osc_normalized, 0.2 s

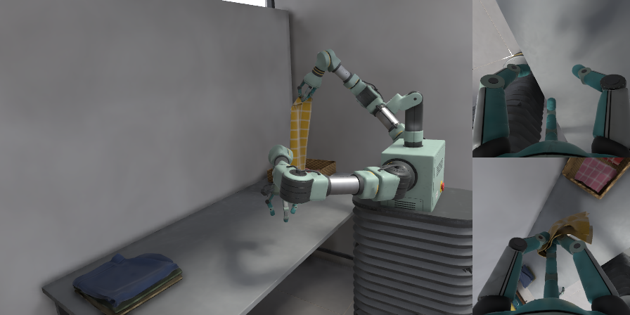R 608 -248 1339, 59 0 -81, -81 1 -59, 0, tips 0 -11 148, 4 4 148, -6 4 148. L 428 300 936, 0 0 -100, 98 18 0, 76, tips 0 46 147, 40 -23 147, -41 -23 147. Base. Camera -233 1402 1492, 61 -76 -24, -79 -60 -8

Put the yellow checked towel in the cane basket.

[-0.002, -0.006, 0.000, 0.000, 0.000, 0.000, 0.23, 0.000, 0.000, 0.000, 0.000, 0.000, 0.000, 0.000, 0.000, 0.000, -0.001, -0.004, 0.002, 0.000, 0.000, 0.000, -0.08, 0.000, 0.000, 0.000, 0.000, 0.000, 0.000, 0.000, 0.000, 0.000, 0.131, -0.299, 0.005]
